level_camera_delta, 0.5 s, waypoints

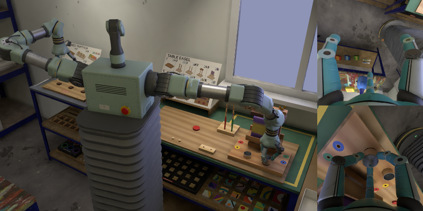R 528 1053 1251, 0 100 -2, -98 1 22, 34, tips 0 -25 146, 23 13 146, -21 12 146. L -562 690 1645, 0 100 0, 99 0 17, 142, tips 0 82 147, 71 -41 147, -71 -41 147. Base. Camera 1131, -1 50 86, 100 3 0

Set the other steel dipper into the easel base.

R498500500500500500485t500512495i485491493m514491494 L500500500500500500500
